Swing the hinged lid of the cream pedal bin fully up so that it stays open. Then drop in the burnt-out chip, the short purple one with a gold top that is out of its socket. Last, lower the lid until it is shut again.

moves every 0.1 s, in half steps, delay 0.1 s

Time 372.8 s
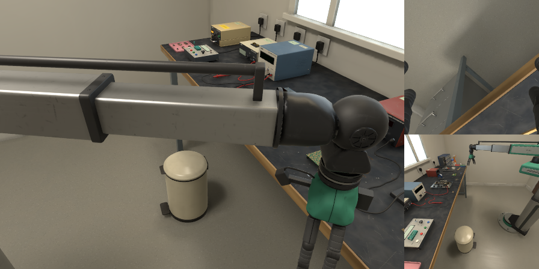C535 R550617329500600500539500592126t518426647i518574647m482574647r482426647e525555333

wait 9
R499500502t500501500i500499500m500499500r500501500
R491500515t500509500i500491500m500491500r500509500
R481500531503498499500t500512500i500488500m500488500r500512500
R469500552507496499500t500511500i500489500m500489500r500511500
R462500568508496497500t500508499i500490499m500490499r500510499
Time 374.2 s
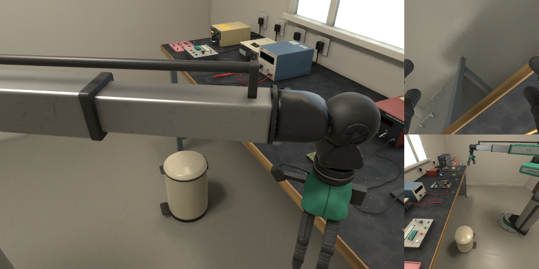C535 R549617331500600500539500592120t518432647i518568647m482568647r482432647e523555335

R454500580508496497500t500506500i500489500m500489500r500511500
R449498587510494498500t500505500i500489500m500489500r500511500
R449498591511494496500t500506500i500488500m500488500r500512500
R449498591511494496500t500507500i500489496m500489496r500511496
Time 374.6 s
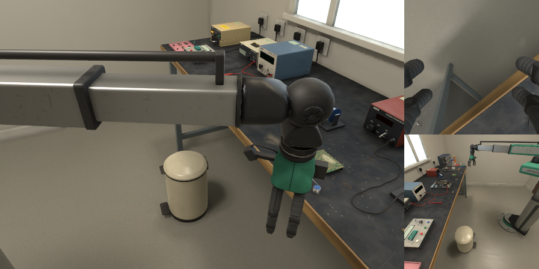C535 R538616349502600507535492593092t518444647i518552647m482552647r482448647e512555347

R447498590510494498500t500508500i500489491m500489491r500511491
R448498588510494498500t500508500i500487485m500487485r500513485
R449496591511494496500t500509496
R449496591511494496500t500509491i500497493m500497493r500503493
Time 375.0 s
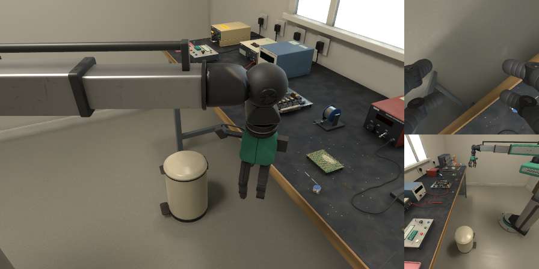C535 R528616367504599514531486594070t518452647i518538641m482538641r482462641e499555361

R448496588511494496500t500509489i500499498m500499498r500501498
R449496591511496496500t500510490
R447496590509496495500t500511497i500490496m500490496r500510496
R448494588509494495500t500497503i500499499m500499499r500501499
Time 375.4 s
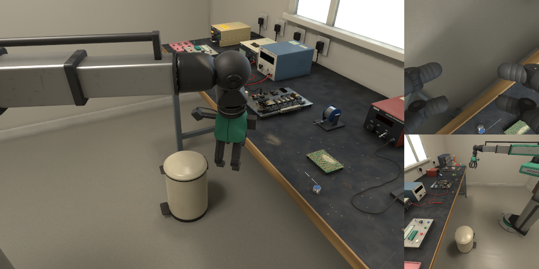C535 R515615391507597522526477594050t518466635i518532631m482532631r482468631e486555375

R448494588511494496500t500498499
R450494589510494498500t500499496
R449494591511494496500i500502501m500502501r500498501
R449492591509494495500t500502497
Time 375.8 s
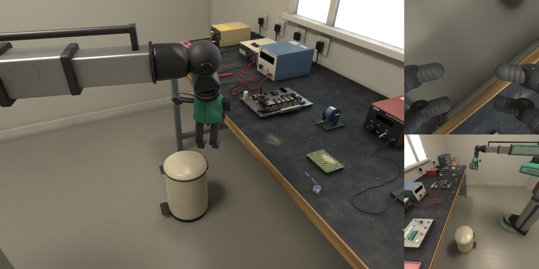C535 R504614411508595529521470593046t518467634i518530630m482530630r482470630e474555389

R448492588509494495500t500501498
R448494588511496496500
R448494588511496496500
R447492590509494495500
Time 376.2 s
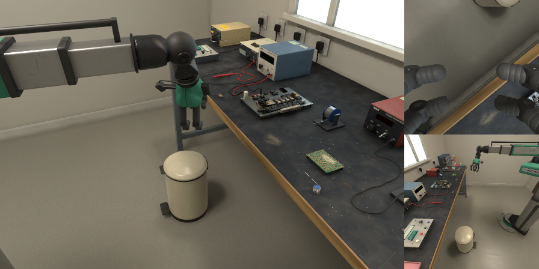C535 R492612431511593536516463591045t518469631i518531631m482531631r482469631e462555403

R447490590509494495500
R448490588509494495500
R448490588509494495500
R448490588511496496500
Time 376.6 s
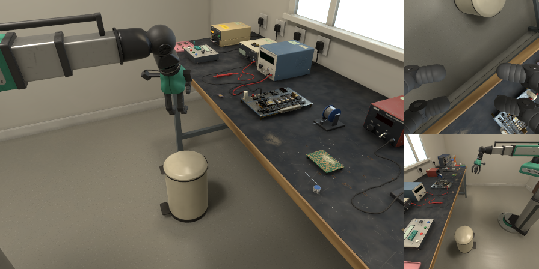C535 R481610451512590542511457589045t518469631i518531631m482531631r482469631e450555416

R448490588511496496500
R447490590510494493500
R447490590510494493500
R448490588509494495500
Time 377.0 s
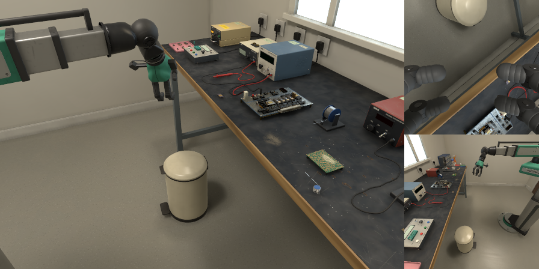C535 R469608472514586548506450587045t518469631i518531631m482531631r482469631e438555430

R448490588509494495500
R447488590509496495500
R448488588509496495500
R448488588510494493500
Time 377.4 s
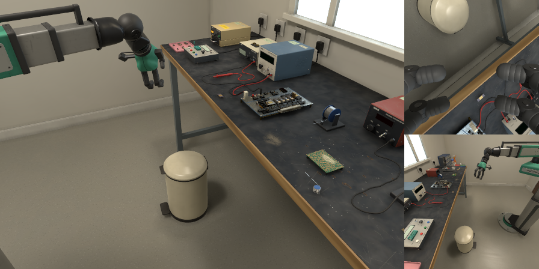C535 R459606489516583553501446584045t518469631i518531631m482531631r482469631e427555444

R448488588510494493500
R448488588509496495500
R448488588509496495500
R448488588509496495500
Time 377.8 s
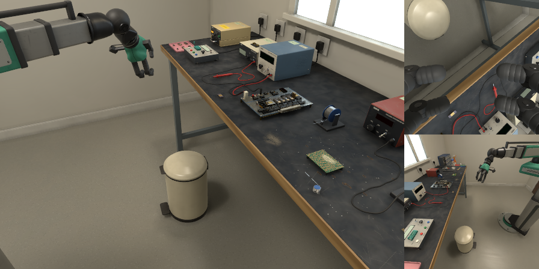C535 R446603512518578560495440580045t518469631i518531631m482531631r482469631e417555458

R448488588508494493500
R449488587508494493500
R453488577509496495500
R460490567508498497500
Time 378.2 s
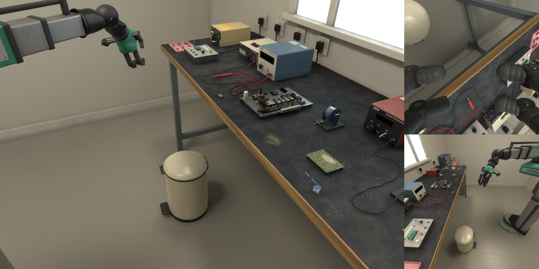C535 R434601532519574564489436576045t518469631i518531631m482531631r482469631e407555473

R470492550505498498500
R480494533503498497500
R491498515
hold
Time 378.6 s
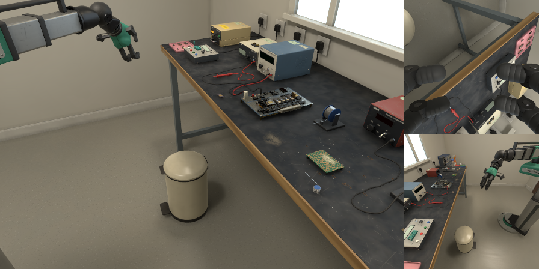C535 R427599544520571568486434574045t518469631i518531631m482531631r482469631e401555481

R501500498
hold
hold
hold
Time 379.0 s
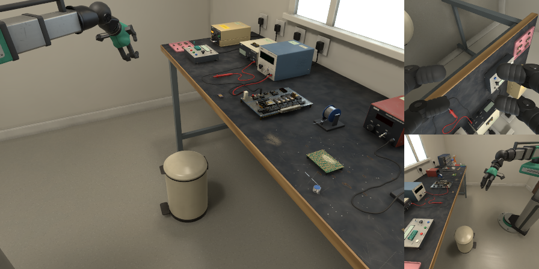C535 R427599544520571568486434574045t518469631i518531631m482531631r482469631e401555482

R500502500
R500506500
R500514500e500514500
R500522500e502522501
R500528500e502528501
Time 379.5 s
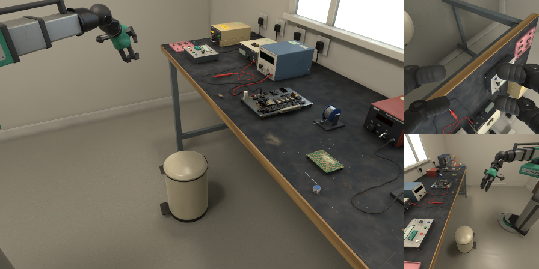C535 R427601544520571568486434573045t518469631i518531631m482531631r482469631e401557482

R500534500e502534501
R500542500e502538501
R500548500e503542503
R500554500e502544505
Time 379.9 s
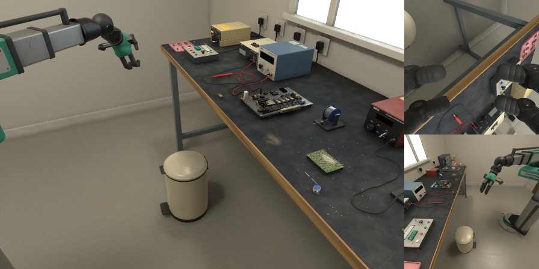C535 R427609544520571568486434574045t518469631i518531631m482531631r482469631e401564482

R500556500e504542506
R500554500e502542505
R500548500e502542501
R500550500e502542501
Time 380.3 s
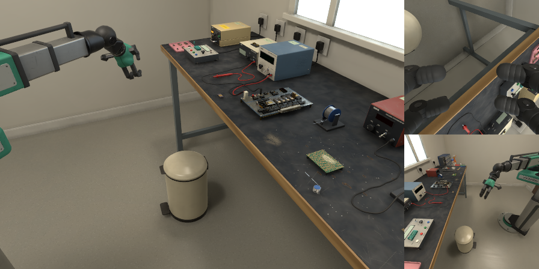C535 R427620544519572566487435575045t518469631i518531631m482531631r482469631e401574482

R500550500e502542501
R500548500e502542501
R500552500e501542503
R500552500e503542503
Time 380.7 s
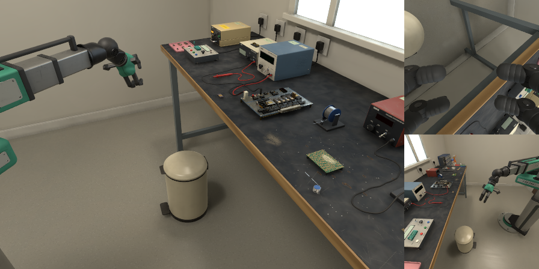C535 R427630544520572567487435574045t518469631i518531631m482531631r482469631e401584482

R500548500e502542501
R500548500e500542500
R500550500e502542501
R500552500e501542503
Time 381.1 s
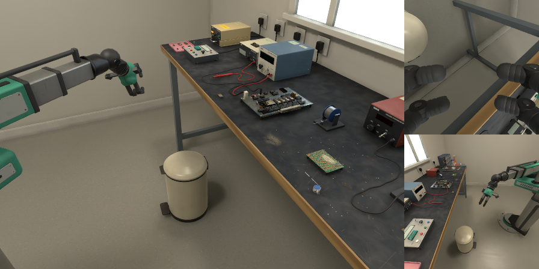C535 R427640544520572567487435575045t518469631i518531631m482531631r482469631e401594482

R500550500e502542501
R500550500e502542501
R500550500e502542501
R500550500e502542501
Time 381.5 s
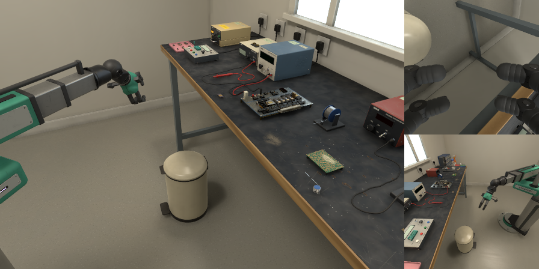C535 R427650544519572567487435575045t518469631i518531631m482531631r482469631e401604482

R500550500e502542501
R500550500e502542501
R500552500e501542503
R500550500e502542501
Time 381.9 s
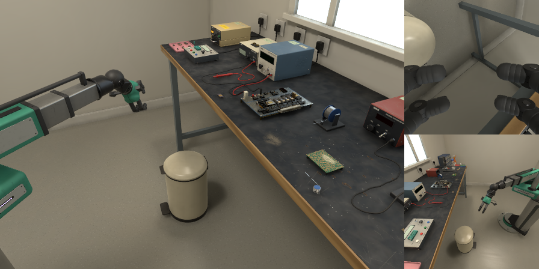C535 R427660544519572567487435575045t518469631i518531631m482531631r482469631e401614482

R500550500e502542501
R500548500e502542501
R500550500e502542501
R500550500e502542501
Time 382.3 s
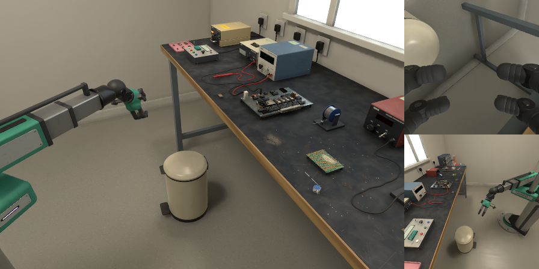C535 R427670544520572567487435574045t518469631i518531631m482531631r482469631e401624482

R500550500e502542501
R500548500e502542501
R500546500e500542500
R500542500e501542498
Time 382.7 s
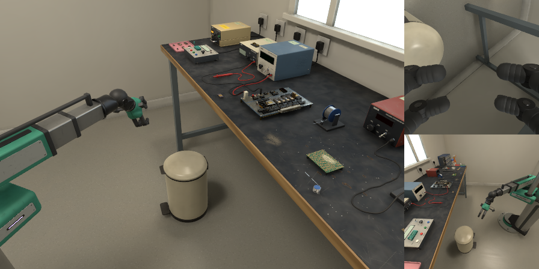C535 R427680544520572567486435574045t518469631i518531631m482531631r482469631e401634482

R500534500e500538496
R500526500e501528498
R500516500e500516500
R500508500e502508501
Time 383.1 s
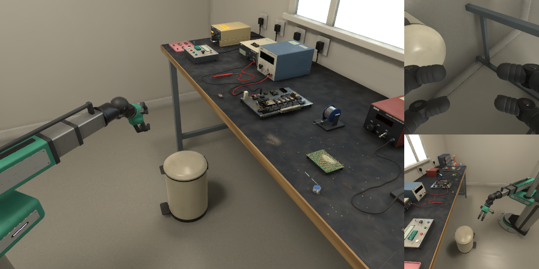C535 R427686544520571568486434573045t518469631i518531631m482531631r482469631e401642482

hold
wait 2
R500504500
R500510500
R500516500e500516500
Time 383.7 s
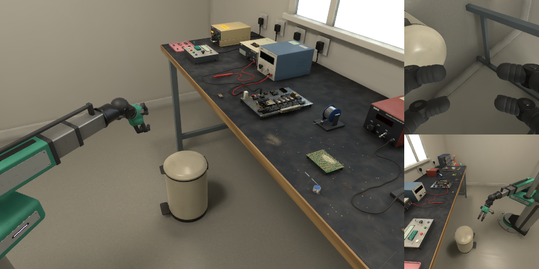C535 R427687544520571568486434573045t518469631i518531631m482531631r482469631e401644482

R500524500e500524500
R500532500e502532501
R500538500e502538501
R500544500e501540503
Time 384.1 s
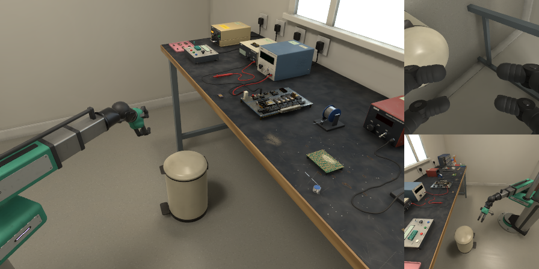C535 R427692544520571568486434573045t518469631i518531631m482531631r482469631e401649482

R500550500e502542505
R500556500e503544508
R500554500e502542505
R500552500e503542503
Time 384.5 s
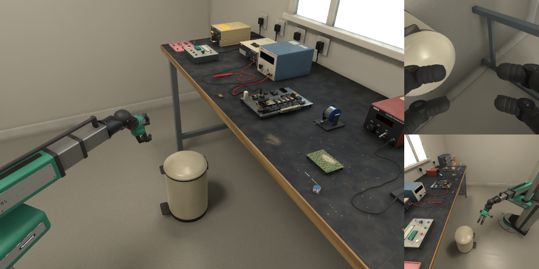C535 R427703544520572567487435574045t518469631i518531631m482531631r482469631e401659482

R500548500e502542501
R500550500e502542501
R500550500e502542501
R500550500e502542501
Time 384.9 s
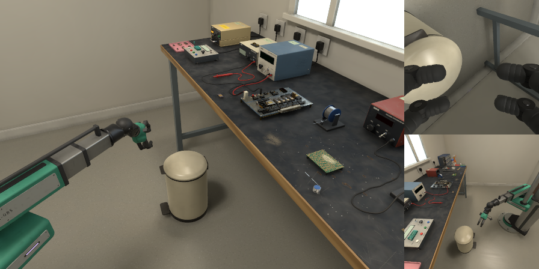C535 R427712544520572567487435574045t518469631i518531631m482531631r482469631e401669482

R500550500e502542501
R500550500e502542501
R500550500e502542501
R500550500e502542501
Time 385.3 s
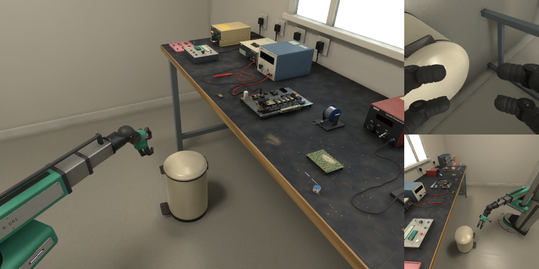C535 R427722544519572567487435575045t518469631i518531631m482531631r482469631e401679482

R500552500e501542503
R500552500e501542503
R500550500e502542501
R500548500e500542500
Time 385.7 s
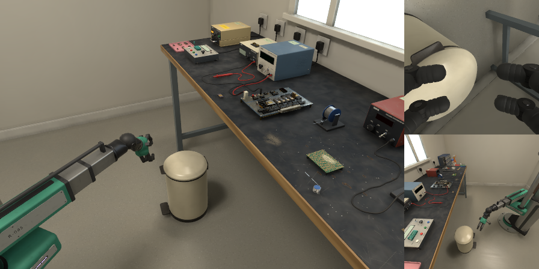C535 R427733544519572566487435575045t518469631i518531631m482531631r482469631e401689482

R500548500e502542501
R500552500e501542503
R500552500e501542503
R500550500e502542501
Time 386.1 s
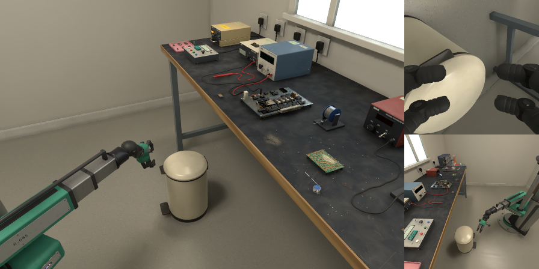C535 R427743544519572566487435575045t518469631i518531631m482531631r482469631e401699482

R500550500e502542501
R500550500e502542501
R500550500e502542501
R500548500e502542501
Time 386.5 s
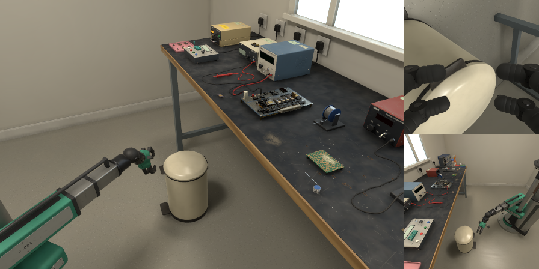C535 R427753544519572566487435575045t518469631i518531631m482531631r482469631e401709482

R500548500e502542501
R500550500e502542501
R500550500e501542503
R500548500e502542501
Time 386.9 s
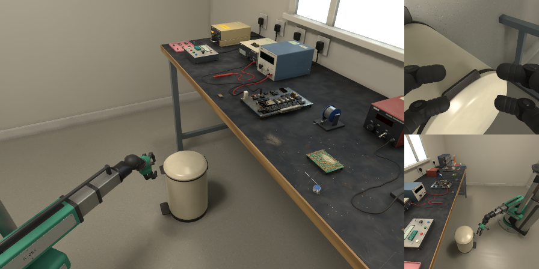C535 R427763544520572567487435574045t518469631i518531631m482531631r482469631e401719482

R500542500e501542498
R500534500e500540496
R500526500e501528498
R500516500e500516500
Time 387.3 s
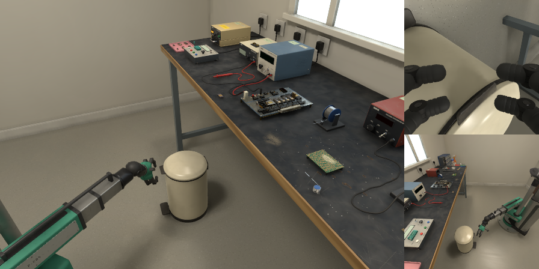C535 R427772544520571568486434574045t518469631i518531631m482531631r482469631e401728482

R500508500e502508501
R500502500
hold
hold
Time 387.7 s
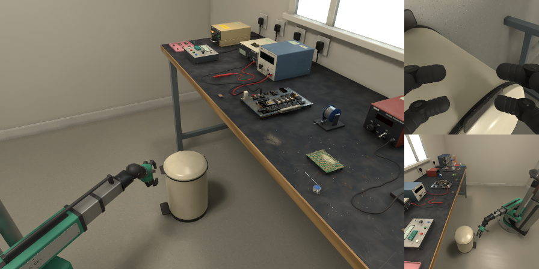C535 R427774544520571568486433573045t518469631i518531631m482531631r482469631e401731482

hold
R509500515
R517500530
R524500540
R525498540500498500500
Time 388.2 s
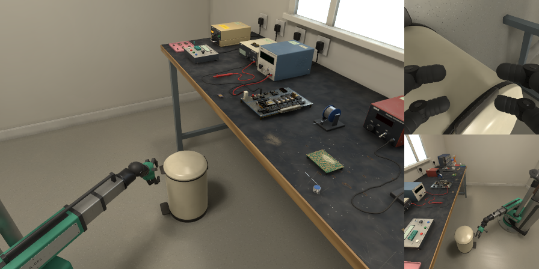C535 R429774549520571568486434573045t518469631i518531631m482531631r482469631e402731485

R521494532503498499500
R516488518508500497500
R508480506514502498500
R503474499518502499500
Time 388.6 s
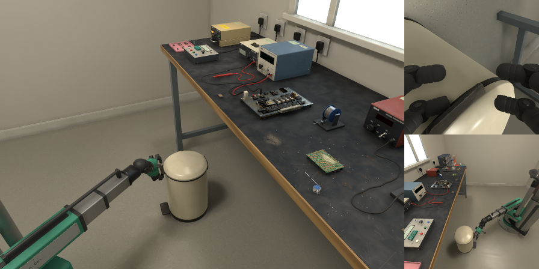C535 R433772555520568571485431571045t518469631i518531631m482531631r482469631e407731491

R503464497522502499500
R506456496527504499500
R507448494532504502500
R509440495534504503500r500501499
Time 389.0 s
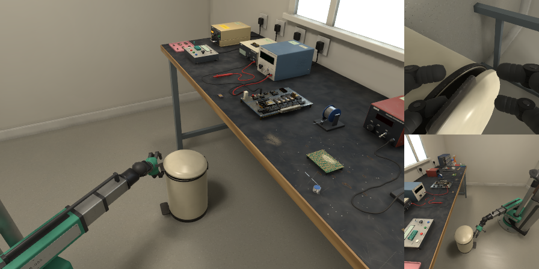C535 R434763554522553582487419557045t518469631i518531631m482531631r482468631e406731485

R511436494536504503500
R513436495536502503500r500502499
R518436495535502505500
R521438497534502507500
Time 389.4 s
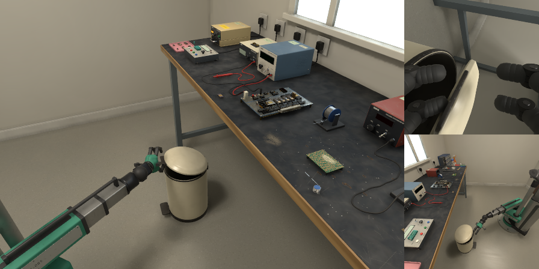C535 R437749554523530593490406533045t518469630i518531631m482531631r482468631e408731477

R523438498532500506500r500503499
R525440498532500506500
R529440500532500508500r500503499
R532438502533500509500
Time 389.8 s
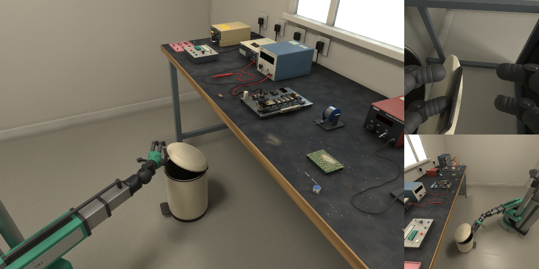C535 R443735553523508597496400509045t518469630i518531631m482531631r482468631e412731474

R539438502533498511500
R547436504534498511500
R555436506534498511500
R558438507534496513500
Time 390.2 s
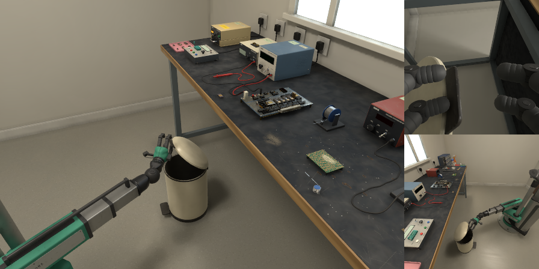C535 R452722554522485596505401484045t518469630i518531631m482531631r482469630e421731475

R568440510534496513500
R576442513533496515500
R581448515532494517500
R586454518527494517500
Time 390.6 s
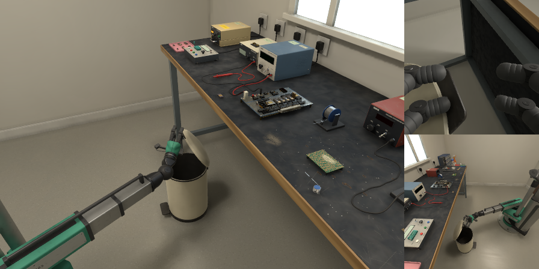C535 R468709556521464591516410461045t518469630i518531631m482531631r482470630e435731481

R592462521526494516500r500501500
R591470522521494516500
R582482523515494516500
R569488519509496513500r500500501
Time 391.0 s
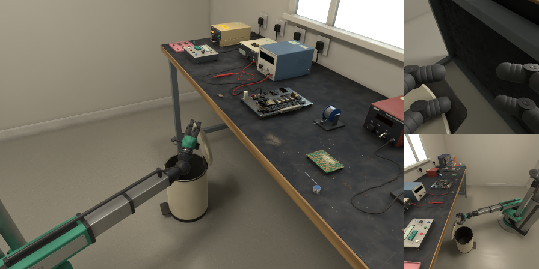C535 R488701560523452585530421447045t518469630i518531631m482531631r482470630e454731490

R552492515507498510500
R541496512503498508500
R529498509501498507500r500499500
R522500506
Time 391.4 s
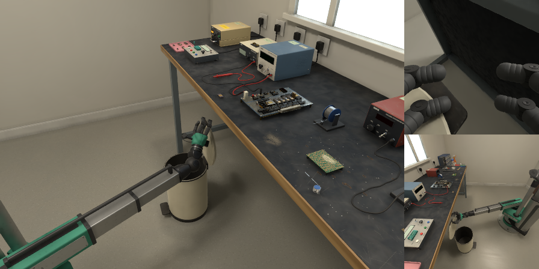C535 R498700563524450583536425444045t518469630i518531631m482531631r482470631e465731495

R512500503501500503500
hold
hold
hold
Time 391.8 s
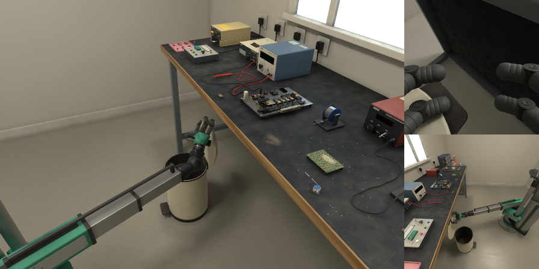C535 R501699564525450583538426444045t518469630i518531631m482531631r482469631e467730496

R492508488497502503500
R486518474492504507500
R481530460487506514500
R479542455484504519500
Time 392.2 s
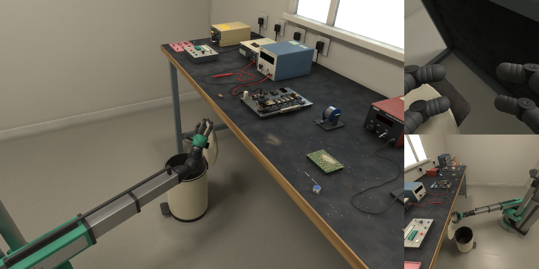C535 R499702560529455584540426447045t518469630i518531631m482531631r482469631e464730493

R478552457482502525500
R481560460478502529500
R484560464479502532500
R487560465480502533500
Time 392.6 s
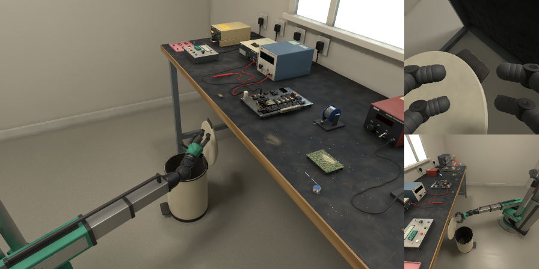C535 R495713552536471589552427455045t518469630i518531631m482531631r482469631e454731481

R490560469480502533500
R492558470483504532500
R494554471486506531500
R494550471487508529500
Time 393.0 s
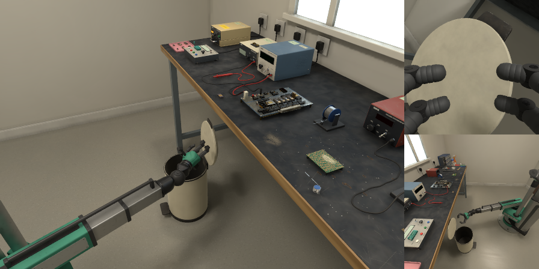C535 R493726545543493590568436463045t518469630i518531631m482531631r482469631e448731473

R495548473489510528500
R497544474489512528500
R498540475492512527500
R498538475493514525500
